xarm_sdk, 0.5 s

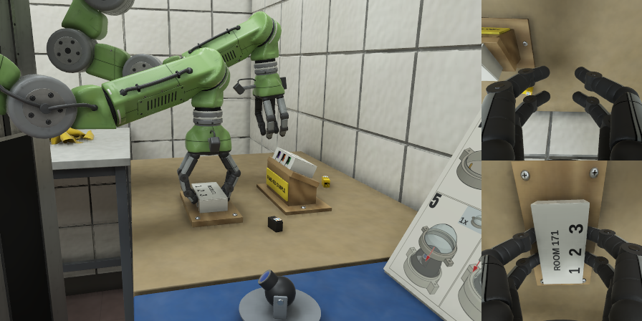R 352 40 34, 0 0 -100, -92 -39 0, 51, tips 18 -34 146, 18 33 146, -18 34 146, -18 -34 146. L 470 294 131, 13 5 -99, -39 92 0, 30, tips 18 23 146, 18 -23 147, -18 -23 147, -18 23 147. Base. Camera 526 -750 303, -13 96 -24, 99 14 1
right.set_servo_cartesian([351.9, 40.0, 33.6, -179.9, 0.1, -67.2])
right.set_gripper_position(345)
right.move_thumb(18.4, -33.7, 146.2)
right.move_index(18.4, 33.5, 145.9)
right.move_middle(-18.4, 33.6, 146.1)
right.move_ring(-18.4, -33.5, 146.1)
left.set_servo_cartesian([470.0, 293.9, 130.6, -179.9, 8.0, -156.9])
left.set_gripper_position(203)
left.move_thumb(18.4, 23.2, 146.4)
left.move_index(18.4, -22.9, 146.7)
left.move_middle(-18.4, -23.2, 146.6)
left.move_ring(-18.4, 23.2, 146.7)
base.move(0.0, 0.0, 0.0)

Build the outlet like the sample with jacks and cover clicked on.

right.set_servo_cartesian([352.3, 38.8, 34.1, -179.9, 0.1, -67.2])
right.set_gripper_position(407)
right.move_thumb(18.3, -39.5, 146.3)
right.move_index(18.4, 38.9, 146.1)
right.move_middle(-18.4, 39.1, 146.2)
right.move_ring(-18.4, -39.3, 146.3)
left.set_servo_cartesian([469.6, 293.6, 130.8, -179.9, 8.0, -156.9])
left.set_gripper_position(202)
left.move_thumb(18.4, 23.3, 146.3)
left.move_index(18.4, -23.0, 146.6)
left.move_middle(-18.4, -23.1, 146.6)
left.move_ring(-18.4, 23.7, 146.2)
